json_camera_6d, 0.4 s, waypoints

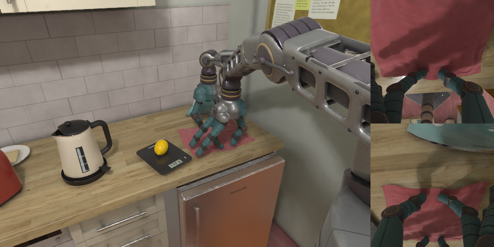R 118 -1 1266, 1 88 48, 93 -19 31, 34, tips 0 -32 232, 37 164 207, 0 30 234, -37 164 206. L 198 90 1095, 3 86 51, 93 -22 31, 34, tips 0 32 232, 37 -164 207, 0 -30 234, -37 -164 207. Camera 640, -3 -88 -48
{"right": {"position": [0.118, -0.001, 1.266], "rotation": [-0.365, -0.443, 0.819, 0.931, -0.186, 0.314], "gripper": 0.034, "thumb": [0.000, -0.032, 0.232], "index": [0.037, 0.164, 0.207], "middle": [0.000, 0.030, 0.234], "ring": [-0.037, 0.164, 0.206]}, "left": {"position": [0.198, 0.090, 1.095], "rotation": [-0.373, -0.461, 0.805, 0.927, -0.216, 0.306], "gripper": 0.034, "thumb": [0.000, 0.032, 0.232], "index": [0.037, -0.164, 0.207], "middle": [0.000, -0.030, 0.234], "ring": [-0.037, -0.164, 0.207]}}

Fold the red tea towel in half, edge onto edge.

{"right": {"position": [0.119, 0.002, 1.267], "rotation": [-0.365, -0.445, 0.818, 0.931, -0.194, 0.310], "gripper": 0.036, "thumb": [0.000, -0.033, 0.232], "index": [0.037, 0.164, 0.207], "middle": [0.000, 0.030, 0.234], "ring": [-0.037, 0.164, 0.207]}, "left": {"position": [0.198, 0.094, 1.096], "rotation": [-0.373, -0.458, 0.807, 0.927, -0.214, 0.307], "gripper": 0.037, "thumb": [0.000, 0.033, 0.232], "index": [0.037, -0.164, 0.206], "middle": [0.000, -0.033, 0.236], "ring": [-0.037, -0.164, 0.206]}}
